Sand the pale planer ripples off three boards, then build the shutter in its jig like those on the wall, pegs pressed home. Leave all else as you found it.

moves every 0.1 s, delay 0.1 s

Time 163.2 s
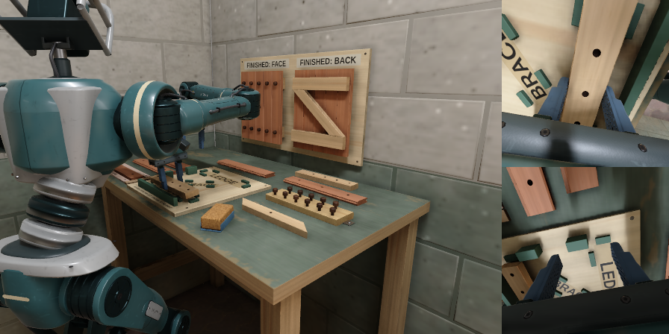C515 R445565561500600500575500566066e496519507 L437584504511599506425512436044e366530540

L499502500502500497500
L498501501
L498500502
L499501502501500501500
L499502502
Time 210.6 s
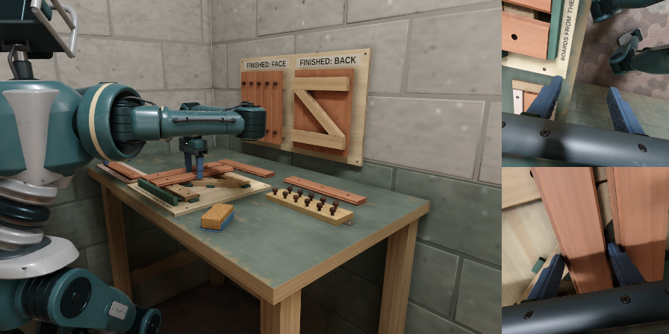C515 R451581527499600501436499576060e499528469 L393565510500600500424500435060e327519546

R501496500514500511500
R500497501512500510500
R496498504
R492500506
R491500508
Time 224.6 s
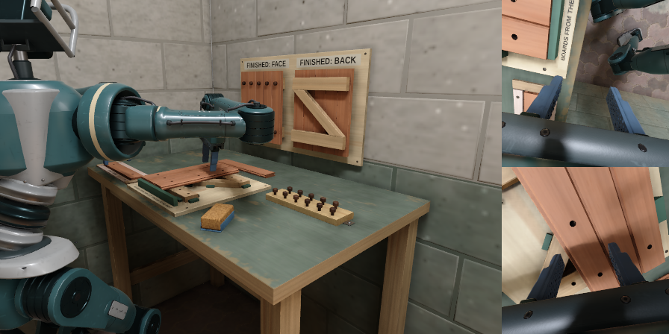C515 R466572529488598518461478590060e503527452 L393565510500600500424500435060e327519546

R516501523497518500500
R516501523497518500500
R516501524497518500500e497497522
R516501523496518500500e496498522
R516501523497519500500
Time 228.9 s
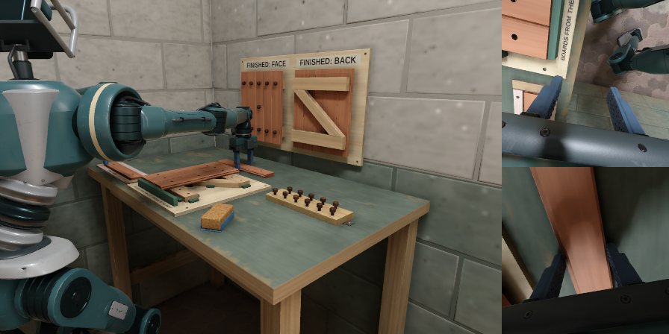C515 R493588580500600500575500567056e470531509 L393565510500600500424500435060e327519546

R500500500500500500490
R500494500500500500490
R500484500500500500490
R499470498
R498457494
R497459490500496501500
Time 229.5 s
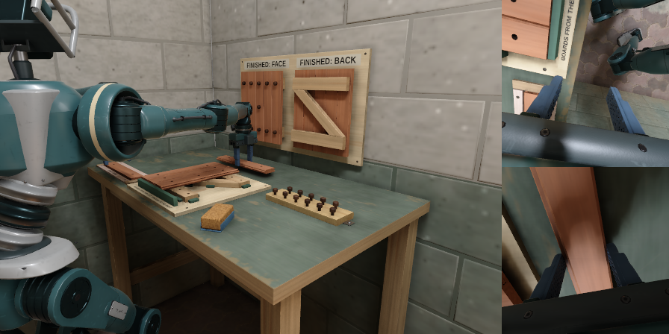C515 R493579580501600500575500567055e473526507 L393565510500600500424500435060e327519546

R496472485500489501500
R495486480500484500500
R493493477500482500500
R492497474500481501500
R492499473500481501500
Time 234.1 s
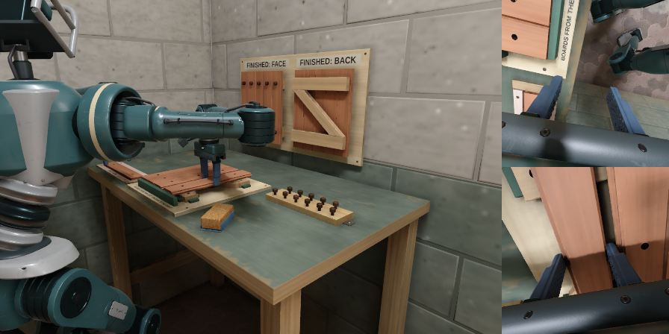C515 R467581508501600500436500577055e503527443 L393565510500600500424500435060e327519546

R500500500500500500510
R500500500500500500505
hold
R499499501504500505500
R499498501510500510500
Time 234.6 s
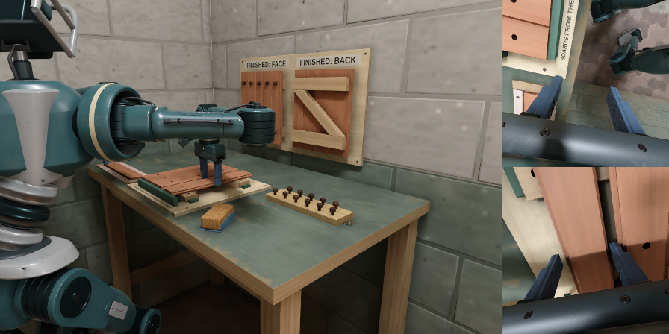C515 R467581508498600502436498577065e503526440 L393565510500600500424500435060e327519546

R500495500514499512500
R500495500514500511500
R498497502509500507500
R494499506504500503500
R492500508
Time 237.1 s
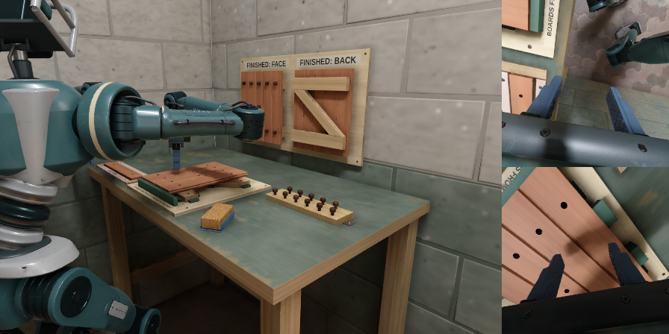C515 R434571531492598516485483597060e497529474 L381565513500600500424500435060e314519547

R461501527497519500500
R461501527497519501500
R462501527497519501500e465496542
R462501527497518500500
R461500527497518500500
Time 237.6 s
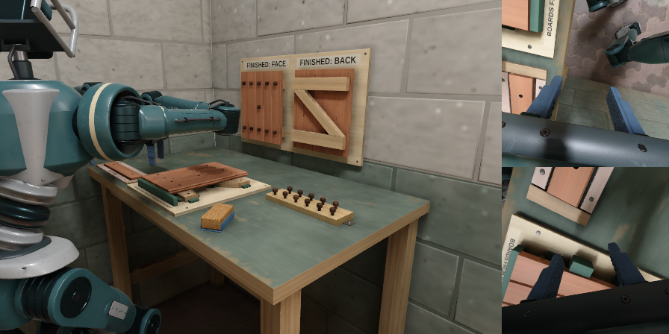C515 R411572547498599511524489597060e476529504 L381565512500600500424500435060e314520547

R461500526497519501500
R461501526497519501500
R462501527497518501500
R462501527497518500500
R462501526497518500500
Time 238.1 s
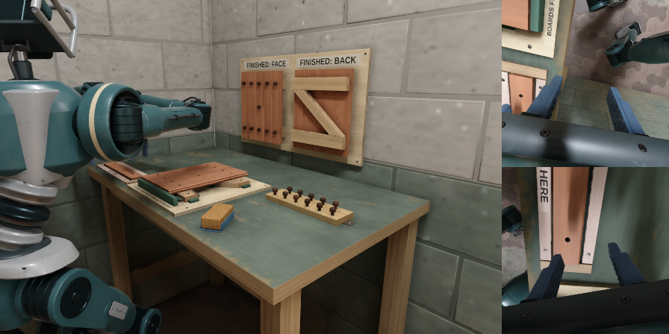C515 R390572562500600505556496583060e451528519 L381565513500600500424500435060e314520547

R463501525497518501500
R465501524497517501500
R473500519498513500500
R481500513499509500500
R491500507
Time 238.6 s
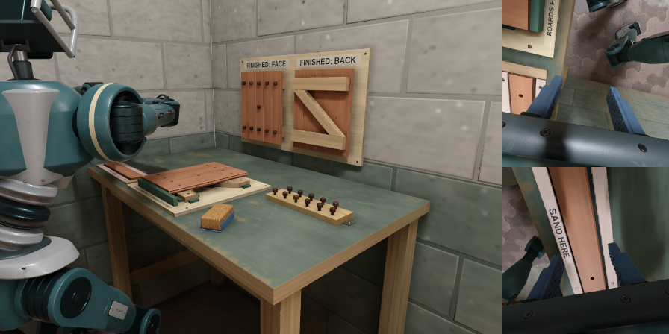C515 R373572573501600500576500565060e428526523 L381565513500600500424500435060e314520547

hold
R501500501
hold
hold
hold
R500510500500500500507
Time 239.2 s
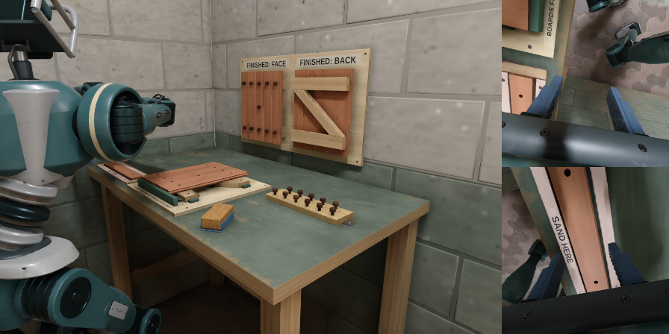C515 R373572573500600500576500565060e427526523 L381565513500600500424500435060e314520547

R500520499
R500525499
R500525500500499500500
R500524500
R499519500
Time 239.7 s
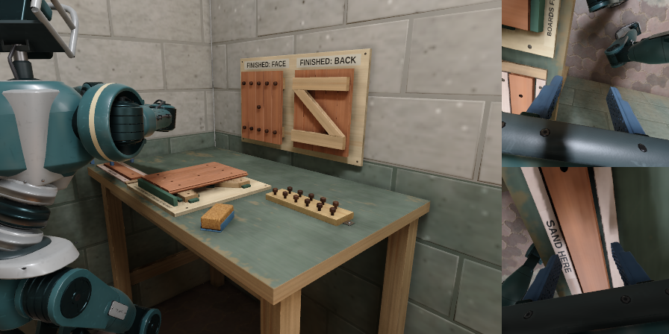C515 R373583573500600500576500565067e428532523 L381565513500600500424500435060e314520547

R500511500
hold
hold
hold
R500500500500500500460
R500500500500500500460
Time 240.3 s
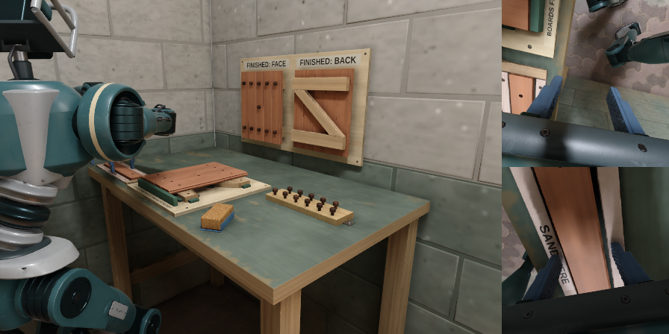C515 R372587573500600500576500565067e428533523 L381565513500600500424500435060e314520547

R500500500500500500460
R500500500500500500460
R500500500500500500460
R500500500500500500490
R500494500500500500490
R500484500500500500490
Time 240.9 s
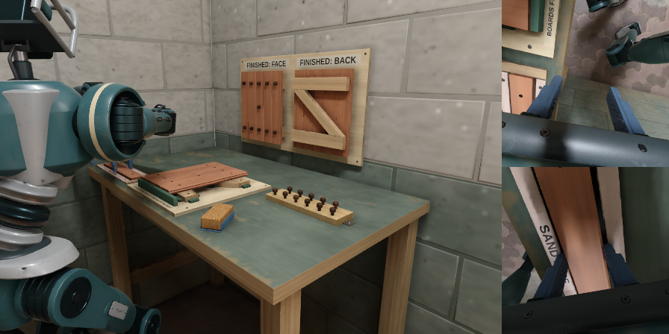C515 R373587573500600500576500565049e428533523 L381565513500600500424500435060e314520547

R502470499
R507459497
R516460494500496500500
R527473490500488500500
R536487487500483501500
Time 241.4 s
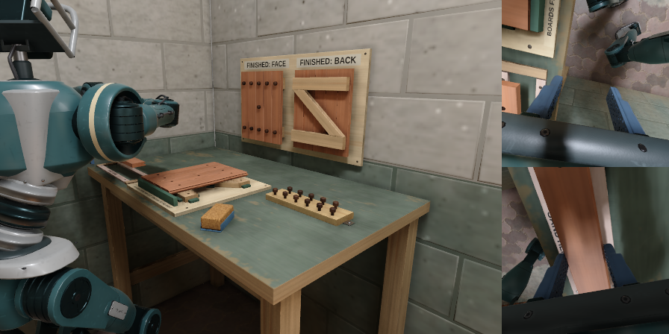C515 R377570571500600501573499569049e436525523 L381565513500600500424500435060e314520547

R543495484500481500500
R545499482499481500500
R546500482499481500500
R547500482499481500500
R546499482500481500500
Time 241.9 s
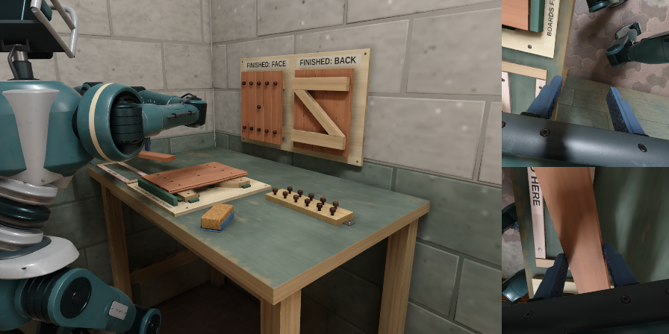C515 R401568562500600500544500590049e461526515 L381565513500600500424500435060e314520547

R546499482500481500500
R546500482500482500500
R547500482499482500500
R547500483499481499500
R547499483500481499500
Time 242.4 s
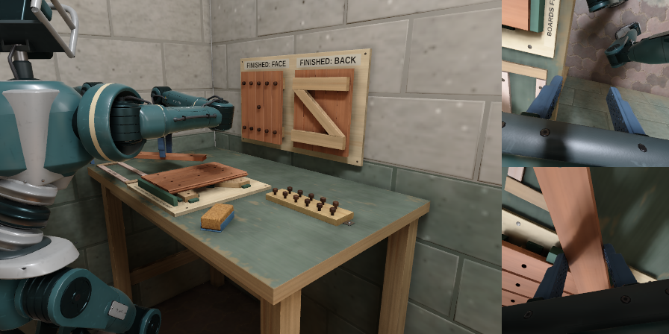C515 R424568554499600500513500599049e477527503 L381565513500600500424500435060e314520547

R547499482500481500500
R546500482500481500500
R544500483500482500500
R538499485500484500500
R528499489500488500500
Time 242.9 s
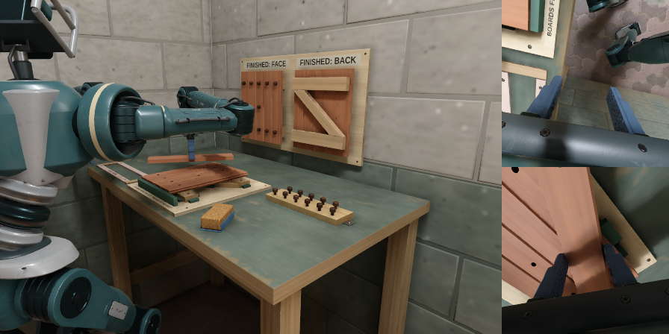C515 R451568544499600500475499597049e494527482 L381565513500600500424500435060e314520547

R517500494500493499500
R507500498
hold
hold
B496498496
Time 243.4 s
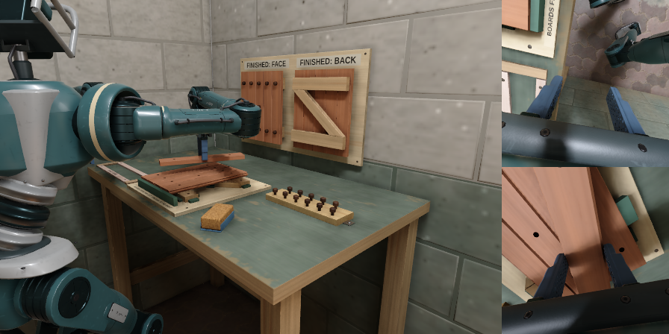C515 R457568541500600500467500594049e495527479 L381565513500600500424500435060e314520547

B486492487
B472484474
B462479465
B460479463
B466482469
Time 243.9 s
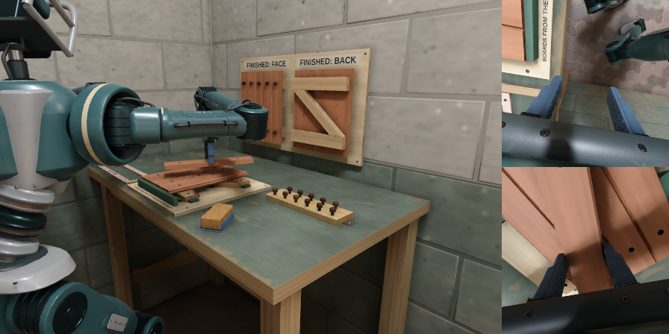C515 R469568520500600501475500597049e503527450 L390565497500600500419500442060e328520535

B479489481
R499500501499500500500
hold
hold
hold
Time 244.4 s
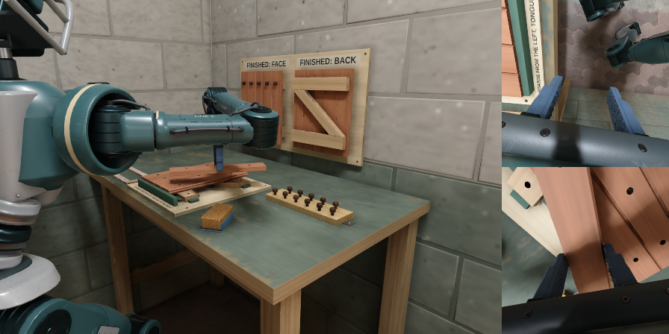C515 R474569507500600500479500598049e504527441 L395565489500600500416500445060e333520531

hold
hold
R502500500500496500500
R504500499500492500500
R506499498500488500500
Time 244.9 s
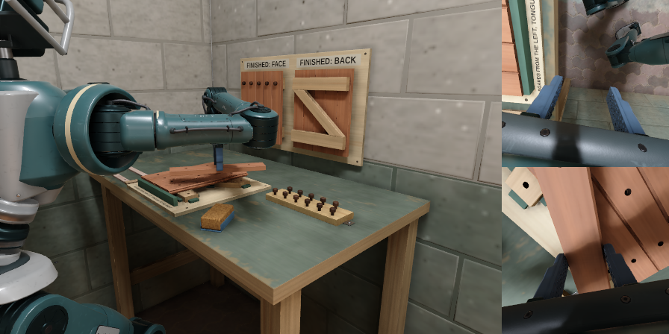C515 R475569507500600500475500597049e504527440 L395565488500600500416500445060e333520531

R507499498500484500500
R508500498500482500500
R508501499500481500500
R507501499500481500500
R506503499500483500500
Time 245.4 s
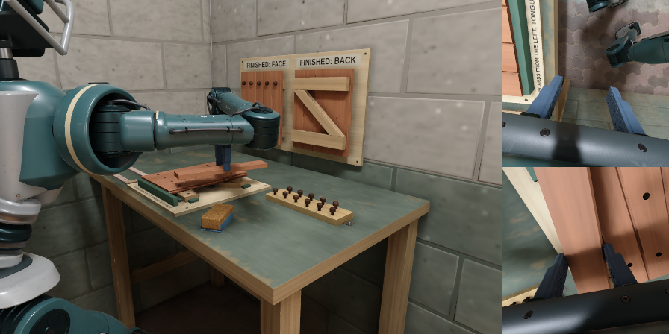C515 R479569506500600500446500584049e505528438 L395565488500600500416500445060e333520531

R505509499500490500500
R504514499500496500500
R502510499
hold
hold
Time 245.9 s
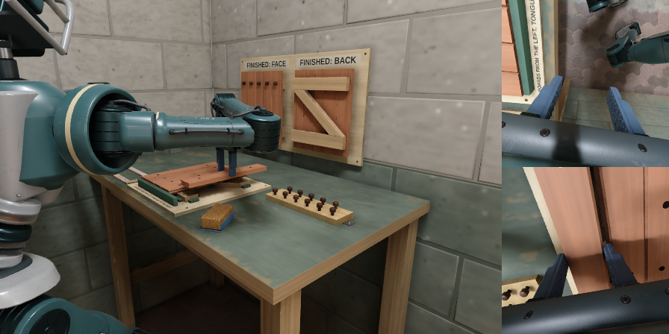C515 R481573506500600500435500576049e505529436 L395565488500600500416500445060e333520531

hold
hold
hold
R499499501
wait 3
R494501495
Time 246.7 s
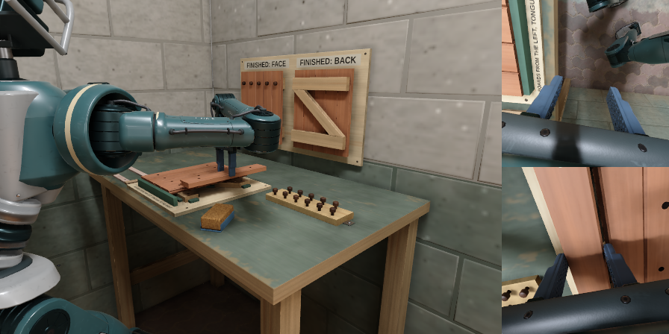C515 R480573506500600500436500576049e505529437 L395565488500600500416500445060e333520531

R489503490
R487506488
R489508490
R494511494
R498512497
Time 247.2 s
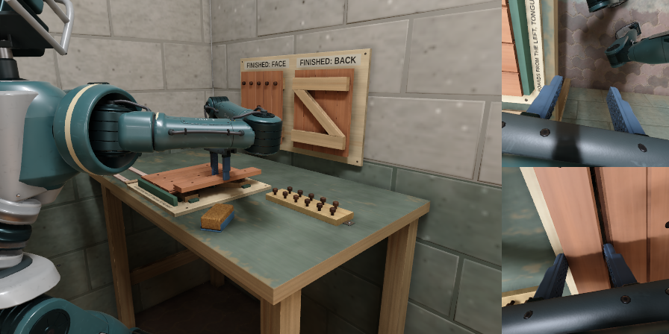C515 R475576501500600500436500576049e506530434 L395565488500600500416500445060e333520531

R498508498
R497504498
R497501498
R497500498
R498500498
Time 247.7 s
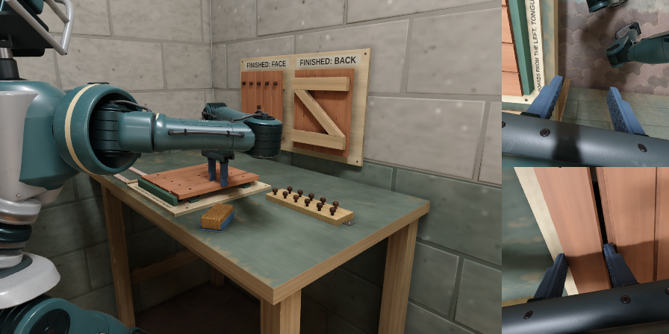C515 R474579500500600500436500576049e506531433 L395565488500600500416500445060e333520531

hold
hold
R500499500500500500500
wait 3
R499500500500500500510
R499500500500500500505
R500500500
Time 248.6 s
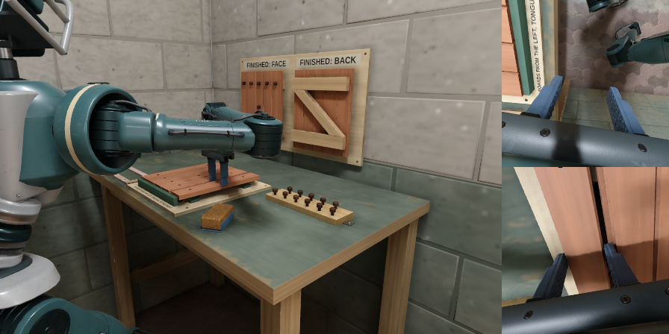C515 R474579500501600500436500577058e506531433 L395565488500600500416500445060e333520531

hold
R500500500502500502500
R500500500507499507500
R500500500512499510500
R501500500514500511500
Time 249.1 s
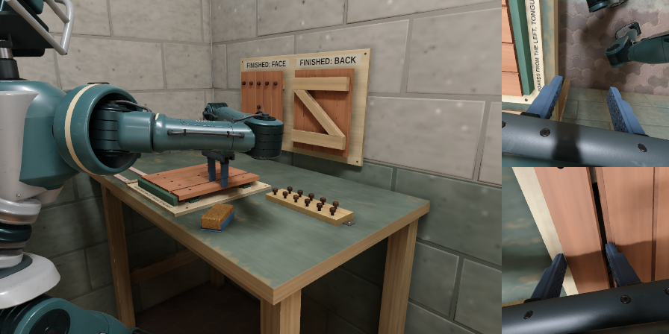C515 R474579500494600507435491576054e507531427 L395565488500600500416500445060e333520531

R500500501512500510500
R497500503
R495500505502500502500
R494500506
R494500505
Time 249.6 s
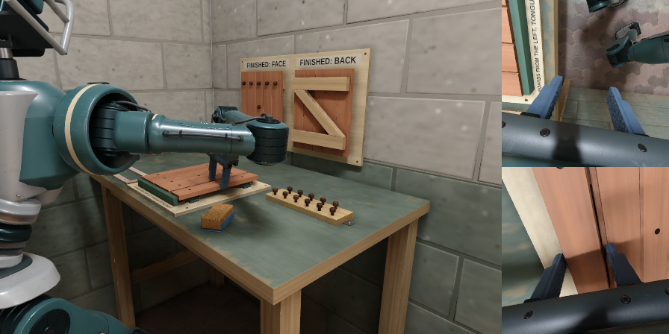C515 R473579501483596520437473573054e508532420 L395565488500600500416500445060e333520531

R495500504
R496500503
hold
hold
R501500499
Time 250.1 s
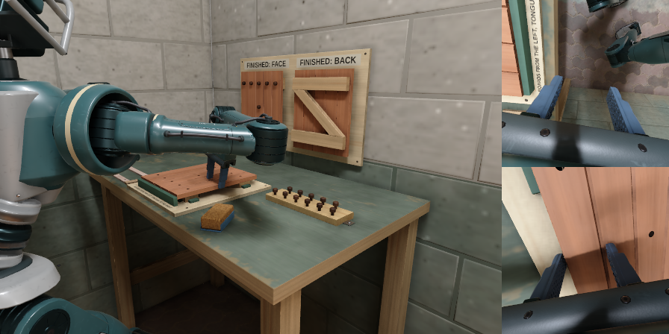C515 R471579503483597520437474573055e507532423 L395565488500600500416500445060e333520531

R504498496
R506491494
R508484493
R518482493498500498500
R531484491496500496500
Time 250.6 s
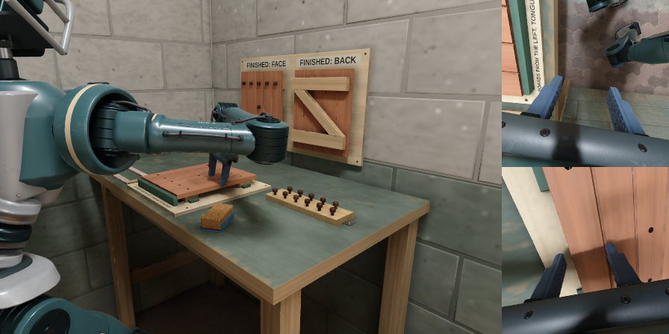C515 R474575500483596520437474573054e508530419 L395565488500600500416500445060e333520531

R542491491494500495500
R548497491493500495500
R550500491493500494500
R550501490493500494500
R548501491493500494500
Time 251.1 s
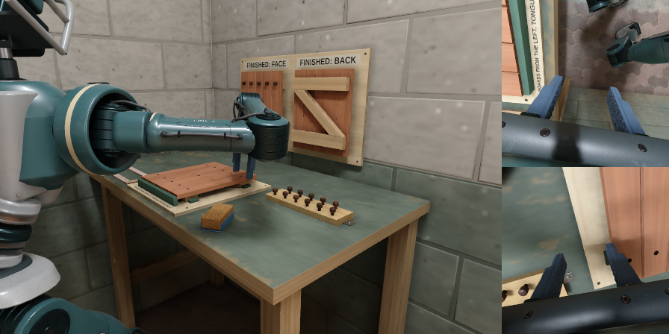C515 R498571496492599509435488575054e508529417 L395565488500600500416500445060e333520531

R544501492493500494500
R534501494495500495500
R523500496497500497500
R512500498
hold
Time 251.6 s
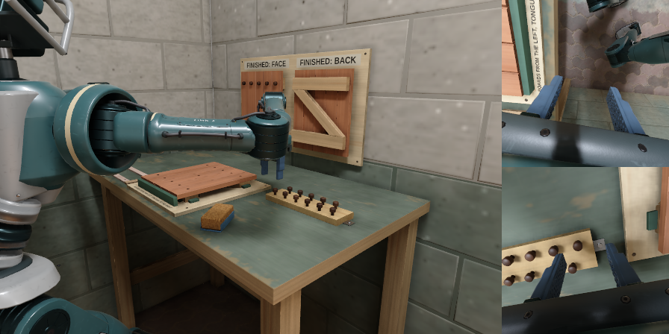C515 R517571493499600500435499576054e508529420 L395565488500600500416500445060e333520531

hold
hold
R501506498500500499478
R502513496
R501518496
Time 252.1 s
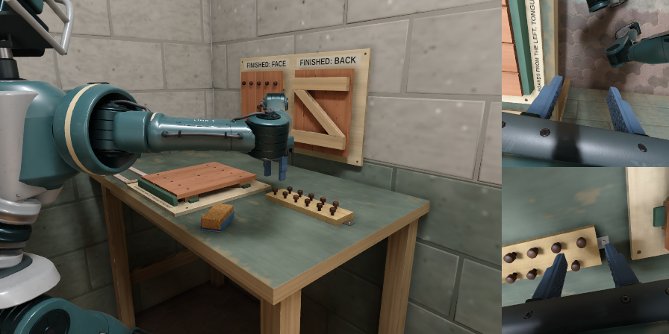C515 R518573492501600500435500576047e508529419 L395565488500600500416500445060e333520531

R501520498e500501496
R501518499e500500498
R501513499
R500508499
hold
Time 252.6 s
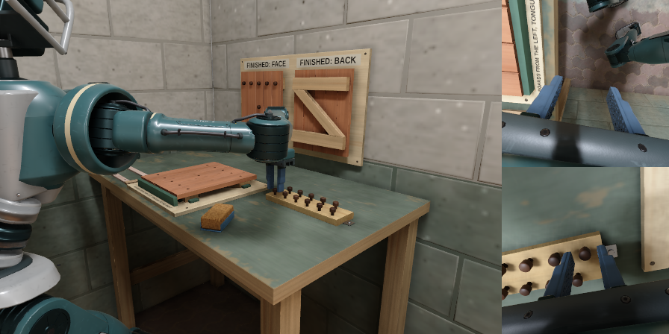C515 R518582491500600500435500576032e508530417 L395565488500600500416500445060e333520531

hold
hold
R500500500500500500468
hold
hold
hold
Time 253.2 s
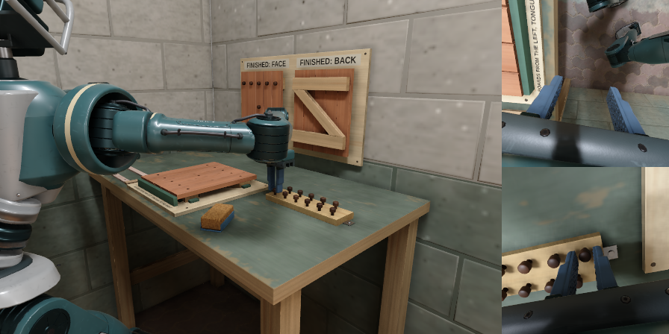C515 R518582491501600500435500576016e508530417 L395565488500600500416500445060e333520531

hold
hold
R500494500
R500484500
R497473504
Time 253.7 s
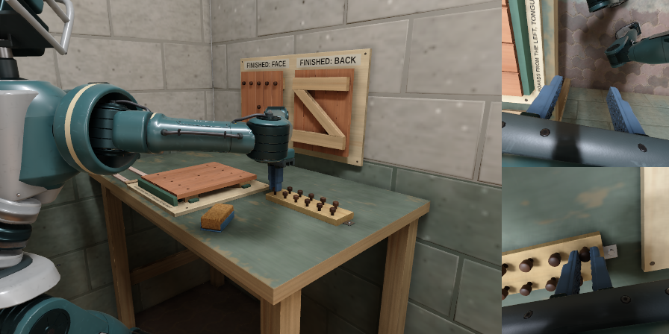C515 R518581491501600500435500576015e508530417 L395565488500600500416500445060e333520531

R493463509
R484465519
R474478530
R467491538
R465497541
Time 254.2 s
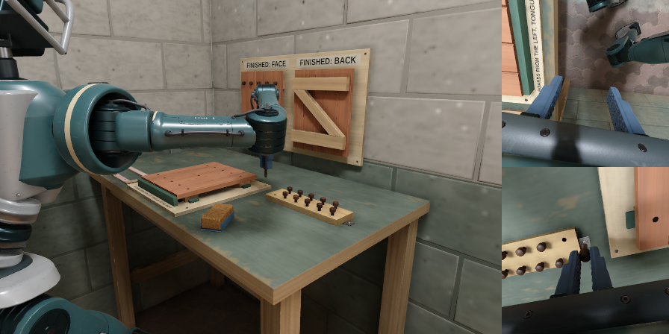C515 R508566503501600500435500576015e507528431 L395565488500600500416500445060e333520531

R464500541
R464501541
R465501541e485496541
R465500540500500501500
R465500540
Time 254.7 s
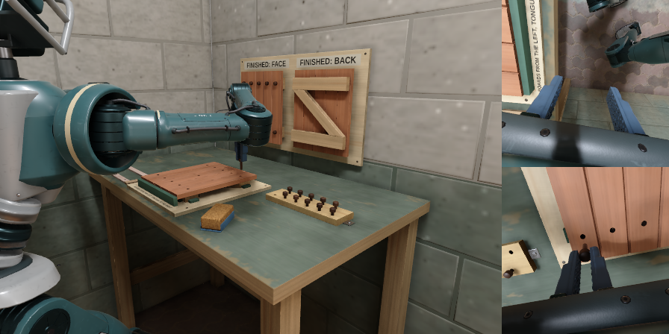C515 R488566525500600500435500576015e499527453 L395565488500600500416500445060e333520531

R465500540
R465500541
R464500541
R465501539
R467501538
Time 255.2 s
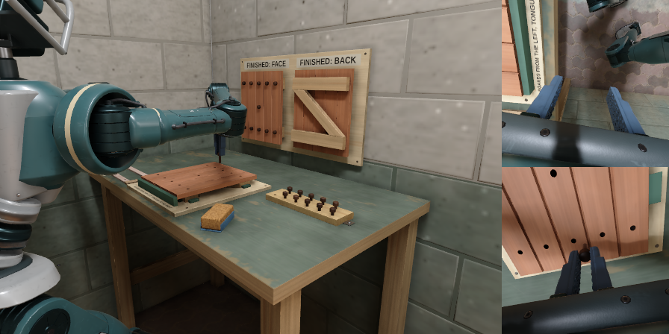C515 R471565545500600499435500576015e486525471 L395565488500600500416500445060e333519531

R472500532
R479500524
R488500514
hold
hold
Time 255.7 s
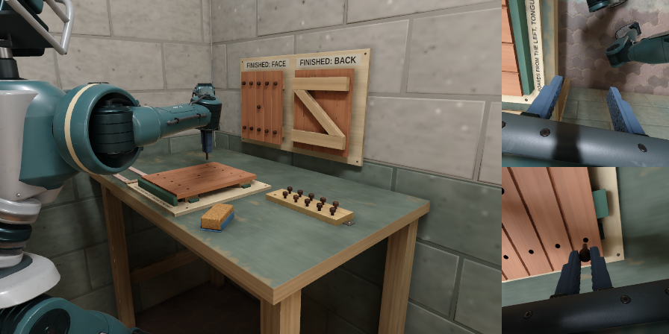C515 R459566558500600500435500576015e468523485 L395565488500600500416500445060e333520531

R501500500
hold
hold
R500506500
R500511500
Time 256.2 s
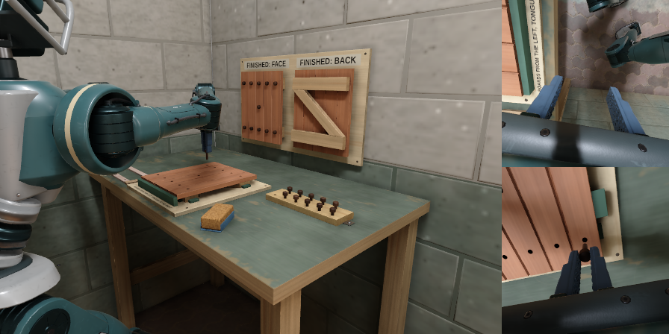C515 R459566558500600500435500576015e468523484 L395565488500600500416500445060e333520531

R500512500
R500508500
R500506500
R500505500
R500505500
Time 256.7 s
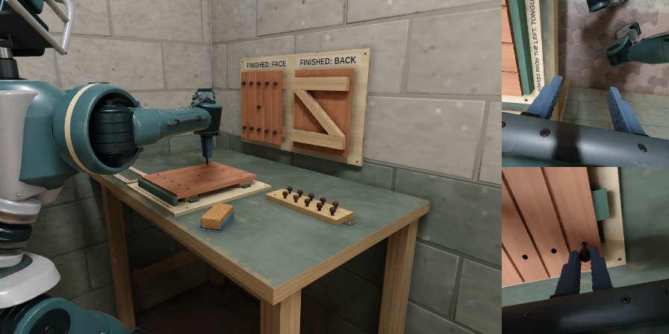C515 R459571558500600500435500576015e468526484 L395565488500600500416500445060e333520531

R500506500
R500508500
R500510500
R500512500
R500514500
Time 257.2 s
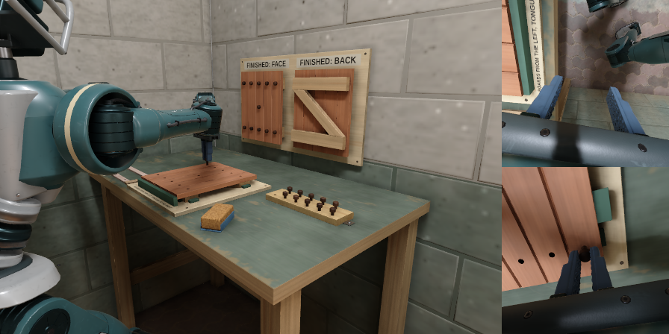C515 R459575558500600500435500576015e468528484 L395565488500600500416500445060e333520531

R500514500
R500517500
R500518500
R500514500
R500509500
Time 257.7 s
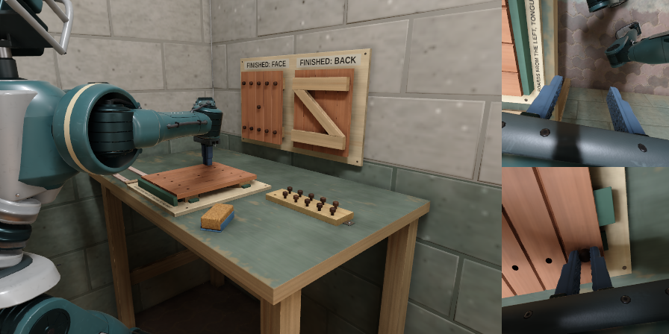C515 R459578558500600501435499576015e469529484 L395565488500600500416500445060e333520531

R500505500
R500503500
hold
hold
R500503500499500500518 L493500505
R500502500 L485500511
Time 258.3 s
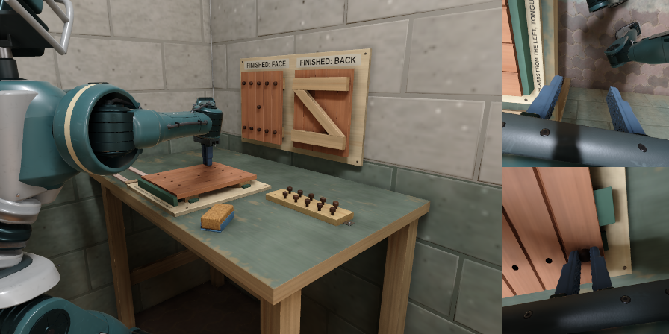C515 R459578558500600500435500576015e468529484 L395565488500600500416500445060e332520531

R499501501 L476500517
R499499501 L469500521
R500491499 L465500523
R505484495 L467500522
R517486485 L474500517
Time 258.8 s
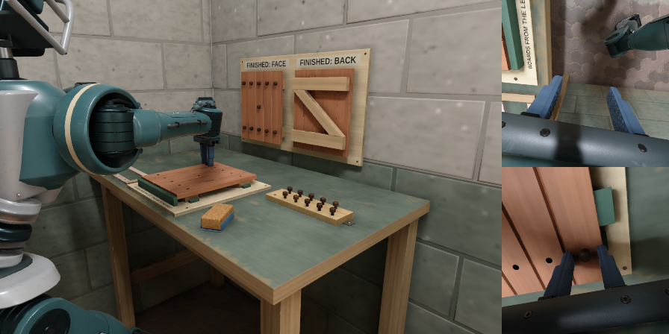C515 R460576557500600499435500576033e470527483 L379565498501600500416500445060e310522531

R529493475 L483500512
R536498468500500500500 L492500506
R537499466
R537500465
R537500466
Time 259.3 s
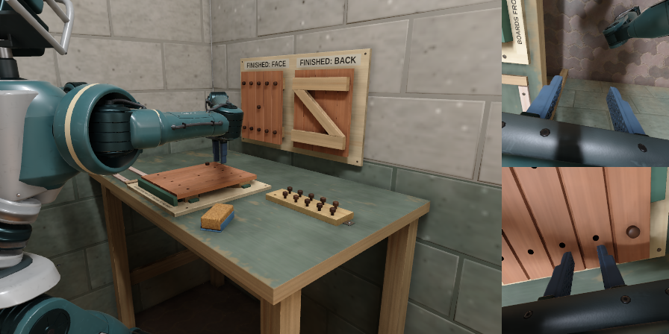C515 R476573542500600500435500576033e489528468 L373565503501600500416500445060e303523529

R537500466
R537500466
R538500465
R538500465500500500500
R538500465
